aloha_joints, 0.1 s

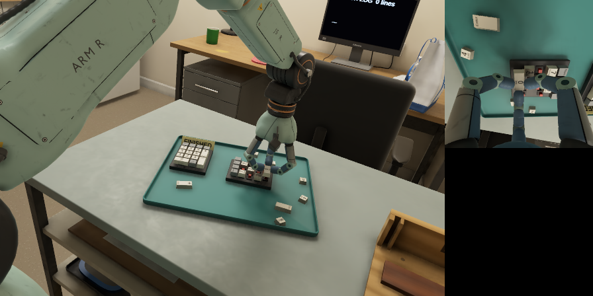R joints 101 51 78 13 53 -96, -155 -595 40, 0 0 -100, 97 -23 0, 16, tips 0 -17 133, 15 9 133, -12 7 132. Torso joints 191. Base. Camera -318 62 468, 35 -79 -50, -88 -46 12
[1.771, 0.896, 1.362, 0.222, 0.933, -1.671, 0.11, 0.000, -0.017, 0.133, 0.015, 0.009, 0.133, -0.012, 0.007, 0.132, 0.191, 0.000, 0.000, 0.000]

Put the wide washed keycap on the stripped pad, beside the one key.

[1.772, 0.886, 1.394, 0.238, 0.888, -1.669, 0.09, 0.000, -0.014, 0.132, 0.013, 0.008, 0.131, -0.012, 0.006, 0.131, 0.191, 0.000, 0.000, 0.000]
